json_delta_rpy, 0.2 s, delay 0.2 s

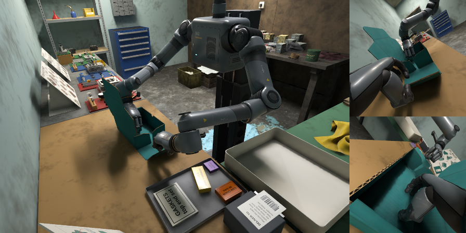R 558 -31 21, 20 5 -98, -12 99 2, 51, tips 17 13 124, 27 80 125, 6 81 125, -16 81 121. L 527 253 59, 3 -38 -92, -29 88 -38, 6, tips 18 -32 104, 26 -64 109, 6 -44 75, -13 -41 67. Base. Camera 797 857 597, -42 -76 -50, -86 50 -5

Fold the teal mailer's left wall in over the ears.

{"right": {"grip": 0.64, "index": {"index_x": 0.1, "index_y": 0.7, "index_z": -0.9}}, "left": {"position": {"x": 2.1, "y": -18.9, "z": 1.5}, "rotation": {"roll": 1.7, "pitch": 0.4, "yaw": 0.0}, "grip": 0.05, "thumb": {"thumb_x": 0.6, "thumb_y": 3.1, "thumb_z": 1.6}}, "base": {"forward": 0.0, "left": 0.0, "turn_left": -0.1}}
